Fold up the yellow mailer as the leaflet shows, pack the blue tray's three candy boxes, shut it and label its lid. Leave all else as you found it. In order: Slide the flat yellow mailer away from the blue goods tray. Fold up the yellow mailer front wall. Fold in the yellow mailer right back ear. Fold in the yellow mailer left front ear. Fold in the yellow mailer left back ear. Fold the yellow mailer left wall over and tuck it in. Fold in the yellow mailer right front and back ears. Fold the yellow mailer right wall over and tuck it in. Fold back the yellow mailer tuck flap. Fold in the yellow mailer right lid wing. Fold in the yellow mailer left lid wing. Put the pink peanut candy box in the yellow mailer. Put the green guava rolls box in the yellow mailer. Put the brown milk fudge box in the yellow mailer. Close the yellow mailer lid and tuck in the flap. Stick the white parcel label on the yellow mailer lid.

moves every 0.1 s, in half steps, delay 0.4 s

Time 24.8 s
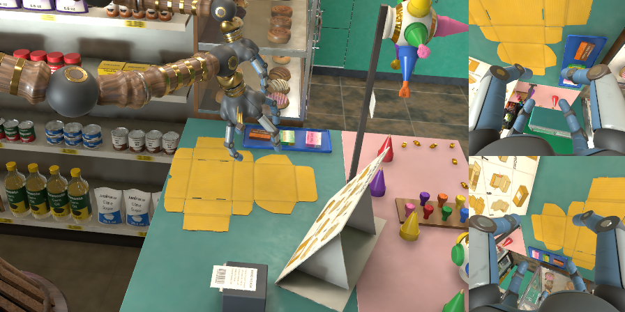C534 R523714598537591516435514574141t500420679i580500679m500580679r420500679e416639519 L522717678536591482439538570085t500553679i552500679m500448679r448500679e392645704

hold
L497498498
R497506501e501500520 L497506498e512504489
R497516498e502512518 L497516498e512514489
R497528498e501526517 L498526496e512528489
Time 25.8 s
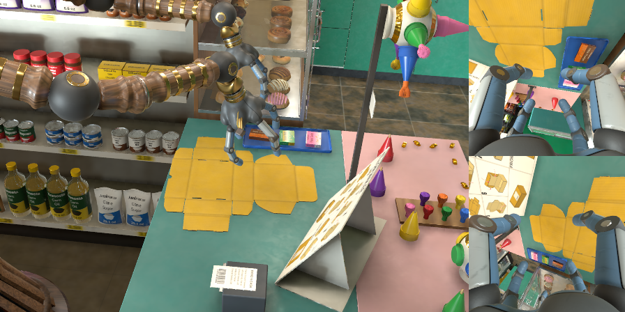C534 R523720598537591516435514574141t500420679i580500679m500580679r420500679e417642520 L522723678536591482439538569085t500553679i552500679m500448679r448500679e392648704

R497534498e500536519 L497532498e510536488
R497534498e500534519 L497534498e510536488
R497532498e501534517 L497534498e510534488
R497532498e499534516 L497530498e511534490
R495536497e499536516 L497534498e509536489
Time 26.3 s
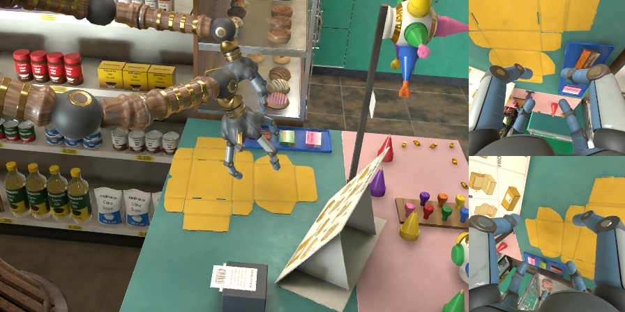C534 R524732598537591516435514574141t500420679i580500679m500580679r420500679e416654520 L522734678536591482439538569085t500553679i552500679m500448679r448500679e392660704

R495534497e499534516 L497534498e510536488
R497528498e502530516 L497528498e511532490
R497532498e501534517 L498532499e511536490
R497534498e501538517 L498534499e509538489
R497536498e499538516 L497536498e509538489
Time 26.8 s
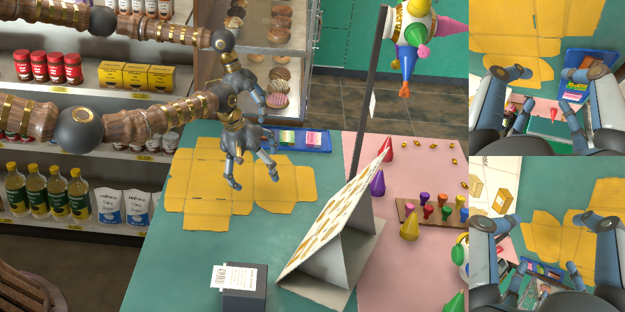C534 R523743598537591516435514574141t500420679i580500679m500580679r420500679e416664520 L522745678536591482439538569085t500553679i552500679m500448679r448500679e392670704

R497534498e499536516 L497534498e509536489
R497534498e499536516 L497532498e509536489
R497532498e499536516 L497532498e509536489
R497528498e500532514 L497528498e510534492
R497518498e502524511 L497518498e510526492
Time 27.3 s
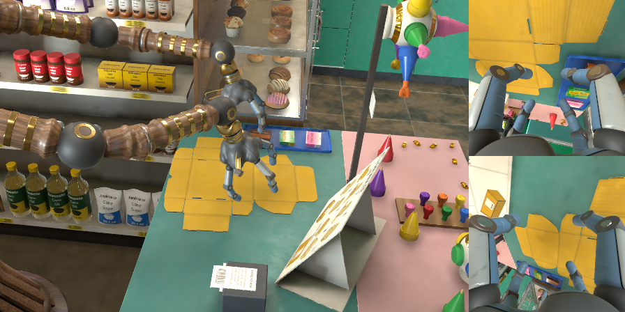C534 R524753598537591516435514574141t500420679i580500679m500580679r420500679e417674520 L522755678536591482439538570085t500553679i552500679m500448679r448500679e392680704

Re501512513 Le510512492
hold
hold
hold
hold
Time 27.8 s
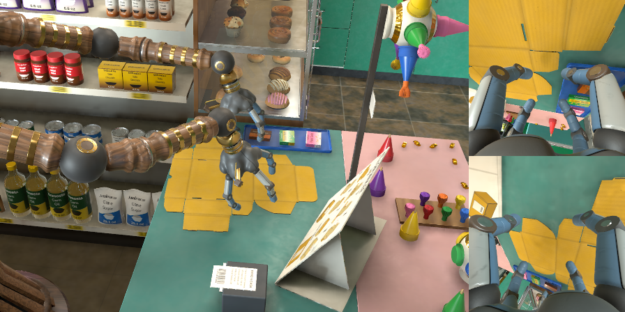C534 R524761598537591516435514574141t500420679i580500679m500580679r420500679e417684520 L522763678536591482439538569085t500553679i552500679m500448679r448500679e392690704

R494528501 L492526497498500499500
R491554503498498499500 L486552496
R490554505 L486552496
R492534505 L489534495500500500500
R485516509 L488518490
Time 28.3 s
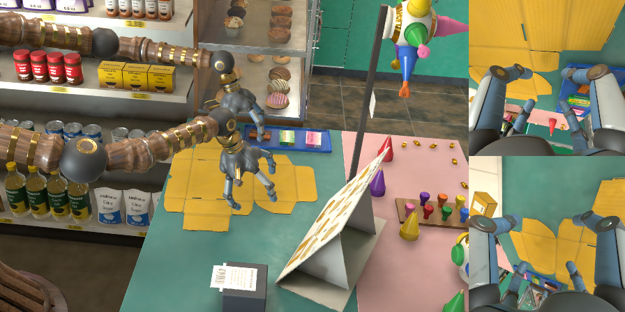C534 R524761598537591516435514574141t500420679i580500679m500580679r420500679e417684520 L522763678536591482439538569085t500553679i552500679m500448679r448500679e392690704

R475504512 L484504485
R473502501 L481502478
R474500481 L478502471t500503501e496506502
R471500464502502501500i504502500 L474502464
R465500455e495514442 L467500455497502501500t500504501
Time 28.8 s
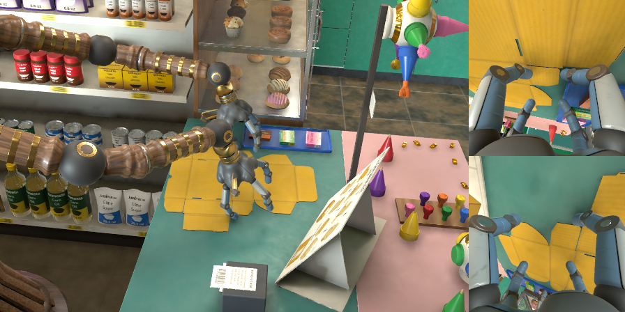C534 R521771601537591515434515574141t500420679i578498679m500580679r420500679e415689523 L519774677536591481439538569083t500550678i552500679m500448679r448500679e390696703

R460500452i505502500e490516434 L462500449497502501500t500505501
R456500447e486518429 L457502446
R452500442502502501500i506501500 L454502439500502500500t500504501
R449502436 L452502435
R447502435500502500500i506500500 L450502434497502501500e486518500
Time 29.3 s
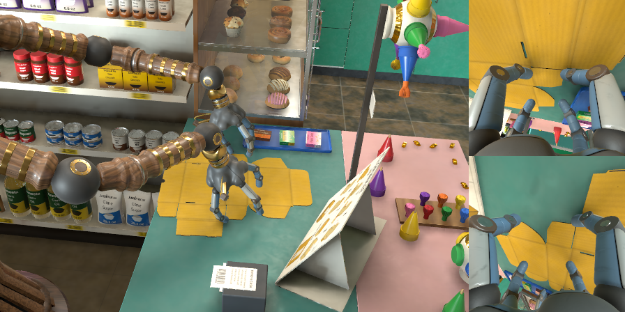C534 R513771594538591515435515574141t500420679i577500679m500580679r420500679e414692511 L512773668536591481440538570083t500551678i552500679m500448679r448500679e386698706

R447502435i507500500 L450502434
R447502435502502501500i507500500 L450502434497502501500t500504502
R447502435i507500499 L452502435
R449502438 L455502437
R453502443499502502500i507500499e468510446 L456502443497502501500e495514492
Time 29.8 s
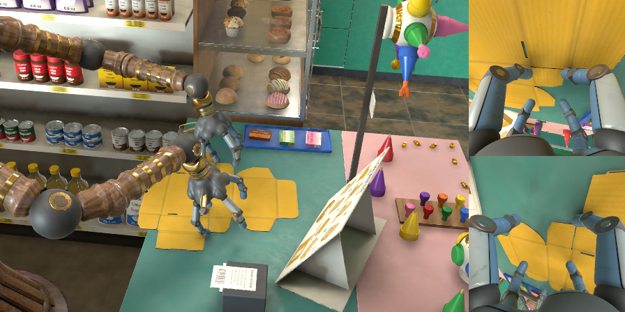C534 R500771578538591515436515575141t500420679i578501679m500580679r420500679e408698488 L500773652536591481441538571085t500552679i552500679m500448679r448500679e379703708

R459502449e473506454 L460502448t500504501e497510493
R465502455i506499500e472508458 L465502455
R470502461 L470504461
R475502469 L476504468499502502500t500503500
R486502481 L486504481
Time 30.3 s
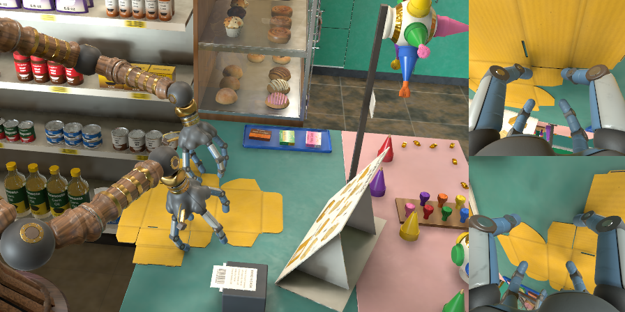C534 R487771562538591514437514576141t500420679i580501678m500580679r420500679e397703470 L488773636536591480442538572085t500552679i552500679m500448679r448500679e376708708

hold
R497502498i505499500 L497502498
hold
R499498497t500497500i508499500m500503500r497500500 L493496496498498499500
R512480496497496505500t500492500i515500500m500509500r491500500 L474468488501498496500t500504501
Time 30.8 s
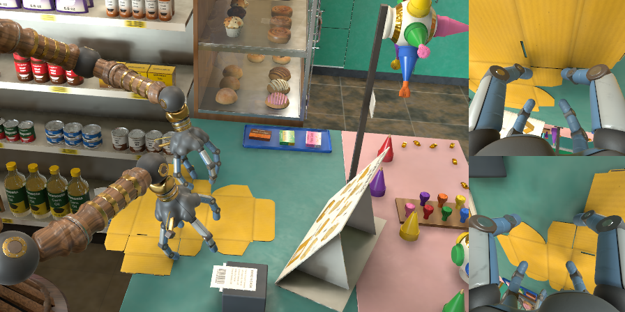C534 R481771554538592514437514576140t500420679i580500678m500580679r420500679e391705461 L482773628535592480442538572085t500552679i552500679m500448679r448500679e375710707

R528464494491492511500t500486500i522500499m500514500r486500500 L449442479502498494500
R545476493485486519500t500482499i517500499m500517499r483500499 L420456469504498493500t500499500e470506516
R557500494478480526500t500487500i507500500 L397488460507498490500t500497500e460522510
R561510494478480526500t500492500i500500501 L394504457507498490500
R557514497479482525500m500503500r497500500 L399506458505496492500
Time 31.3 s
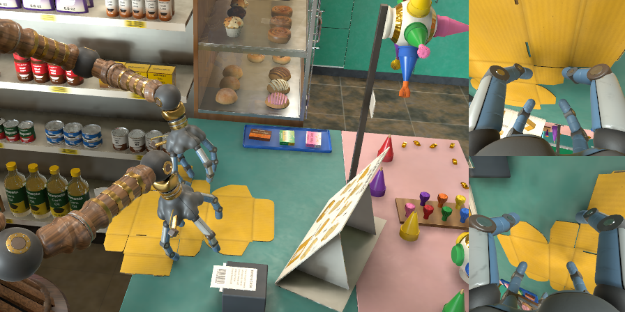C534 R483769554534593513435514575151t500415679i590500679m500585679r415500679e393703462 L479769627537591481442539572088t500555679i552500679m500448679r448500679e374710708

R549518494481484521500t500501499 L397504457508496491500
R539522495485488516500t500502500 L389504454508498491500
R523522494490492508500 L386504452508498491500e474528488
R508520495 L386504452508496491500e483528482
R501520496498500499500 L394514455508496488500
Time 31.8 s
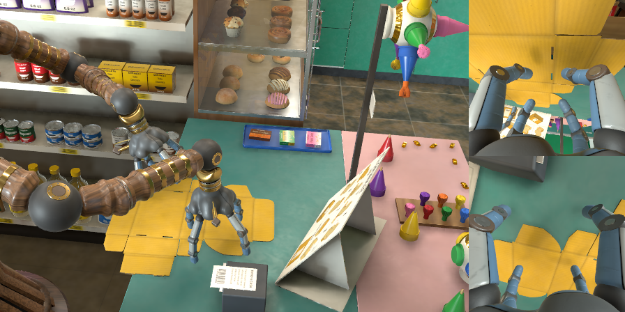C534 R498770552510600498420509559182t500398679i601500679m500600679r400500679e410688483 L452766616546588487444540572085t500553679i552500679m500448679r448500679e362717710

R498522496 L405528459507498486500
R498522499 L436548473505498484500
R496526499 L472566489501500484500
R496526499m500499501 L492552497499500490500
Rm499499501 L500522500499500497500
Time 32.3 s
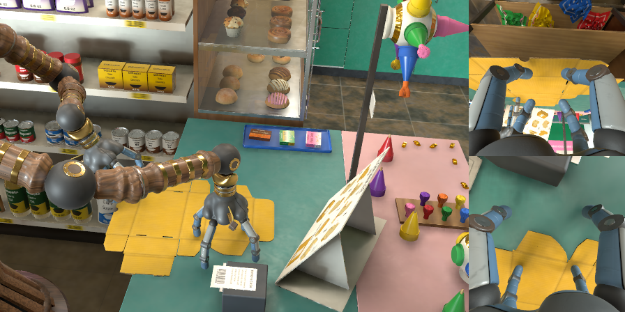C534 R502776551503600493417506555181t500400679i600500679m500600679r400500679e415686499 L423769604556583494447542574085t500553679i552500679m500448679r448500679e354726707

hold
hold
hold
Rm499498502
hold
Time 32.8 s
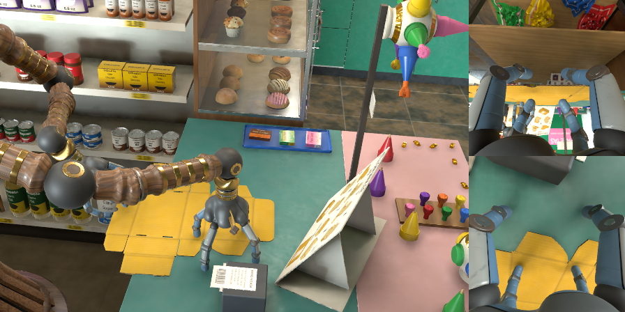C534 R503778551501600497417503555181t500400679i600500679m501601678r400500679e415687500 L417779602564576495451546574085t500553679i552500679m500448679r448500679e349728706

L500498500
hold
hold
Rm498498502 L522494495501500491500
L544486491499500483500
Rm498498501 L549470491498498484500
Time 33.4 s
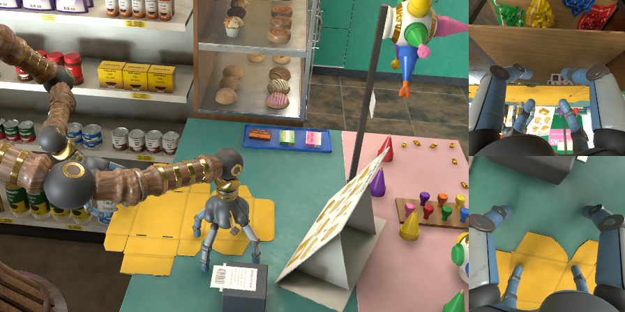C534 R503778551501600497416502555181t500400679i600500679m501600679r400500679e415687500 L417779602564577495450546574085t500553679i552500679m500448679r448500679e349728706

Rr500501501 L545452496499498487500
L541434496499500490500t500499499
Rm498497501 L537424498499500490500
L537412498500500493500
Rr500501500 L543404497501500496500
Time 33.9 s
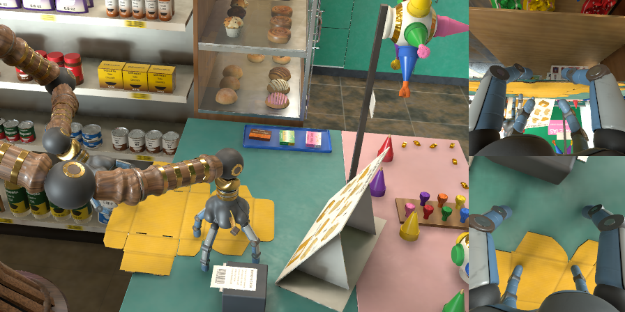C534 R503778551500600497416502555181t500400679i600500679m501600679r400499679e415687500 L426774600571570496455551573086t500553679i552500679m500448679r448500679e351729705

Rm498497501 L555404496
L570410495500500500500e563480477
Rm497497501 L584420495499500504500i499499500e575470473
Rr500502500 L594432495502500508500i498499499e580464469
L603448493501500510500t500498500e580458469
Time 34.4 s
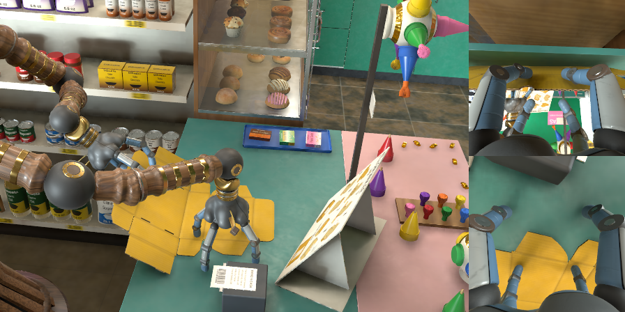C534 R503778551500600497416502555181t500400679i600500679m500600679r400500679e415687500 L438751600575566495458554573086t500553679i553501679m500448679r448500679e359727702

L607462493501500510500e575454473
Rm497496502 L604478494501500510500e566456472
L599490495500500512500t500501500i498498500e556460472
Rm497495502 L589502496501500510500t500501500e546466473
L577510495500500507500e538472475
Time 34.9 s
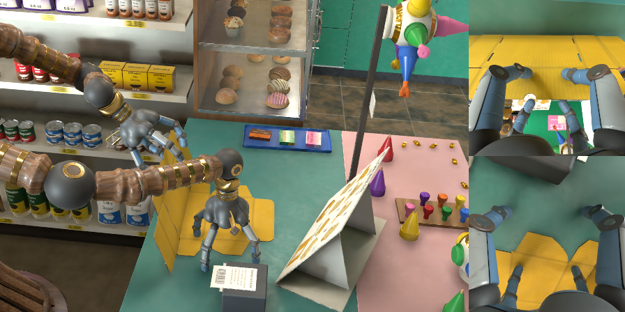C534 R503778551501600497416502555181t500400679i600500679m500601678r400500679e415687500 L464733598569572496453549573085t500552679i553501679m500448679r448500679e379719694

L565516495500500507500i497498500
L549512498500500507500
Rm497494502 L492486502499500509500
L432458506501500513500
L407448507502500516500e502486511
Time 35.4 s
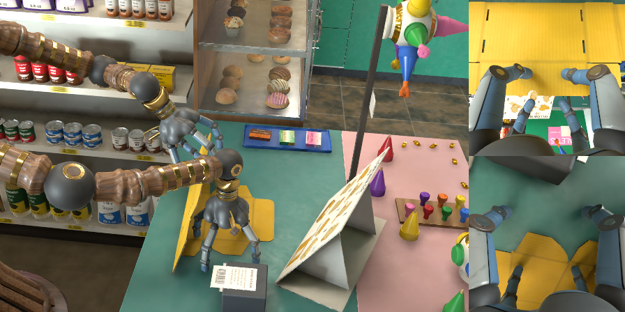C534 R503778551501600497416502555182t500400679i600500679m500601678r400500679e415687499 L489732597561580496448543574085t500552679i552500679m500448679r448500679e395708686

L405450507501500517500i500500499e505482510
Rm497494503 L406454505501500520500e512466515
R494514501t500502500i498500500m498493502r503501501 L410462503502500523500t500498500i499501500m500503500r503500500e522432529
R493484500t500505500i496500500m500493501r505500501 L439492498504500531500t500492500i501501500m500509500r509500500e531418522
R494446498m500495500r505500500 L471526493503500540500t500488500m500513500r513500500e534426503
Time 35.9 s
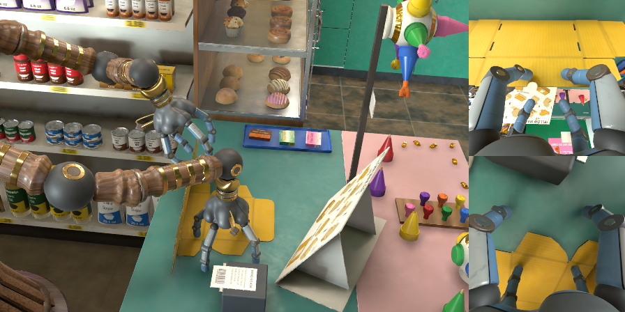C534 R503778551501600497416502555181t500400679i600500679m500601678r400500679e415687499 L478725597550586496443536574085t500552679i551499679m500448679r448500679e398704685

R496418495t500501500i500501500m501502499r500499500e509458475 L483542489503500543500t500488500i501500500m500513500r513500500e533432490
R494410494t500504501i491500501m501493501r508500501 L483542486503500540500t500488500m500513499r513500499e531440485
R493410493t500499500i499500500m501500500r501500500 L485546486501500534500t500497499i494500499m500505498r505500498e527448484
R490414486502504501500t500501500i497500500m500496500r504500500 L490554489501500527500t500490496i479500495m500516493r516500493e519472481
R477430461512522503500t500511501i485500501m500484501r516500501 L498558489501500517500t500497500i497500500m500503500r503500500e509508479
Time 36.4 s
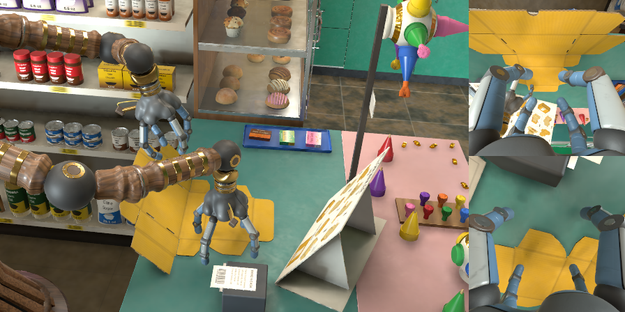C534 R502770551503600494417506555170t500405679i597500679m500594679r404500679e415685497 L461724597525597498436518574066t500543679i551500678m500457679r457500679e403688690

R465450432520542506500t500504499i497500499m500497499r503500499 L505562489t500498501i496500501e501528479
R456474409528554509500t500507499i494500499m500495499r505500499 L506564487i497500503e498534482
R450490401532562509500t500506499i494500499m500495499r505500499 L506562487t500500501i491500502e498532482
R448498397532564509500t500508500i490500500m500490500r511500500 L506562487t500499500i495500500m500501500r501500500e498532482
R447500406530560510500t500508500i488500500m500488500r512500500 L505560489t500489496i488500494m500514494r515500494e498530482
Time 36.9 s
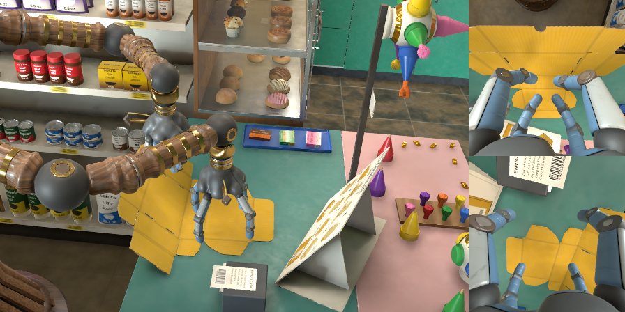C534 R498748545502600498424503565155t500411680i587500680m500585680r414500680e415675484 L459739594500600500433500575041t500531677i541500677m500471676r471500676e409678686

R442510443519550508500t500508500i488500500m500489500r512500500 L502554497t500500501i497500499m500499500r499500500e497526486
R437520480507538504500t500507500i489500500m500489500r512500500 L500548500t500502501i498500501
R432524499501532503500t500507500i488500500m500488500r512500500 L498546503r492500503
R433522500501532503500t500507500i488500500m500488500r512500500 L499546502m500496502r496500502
R435522498501532503500t500509500i488500500m500488500r512500500 L499548502m500499501
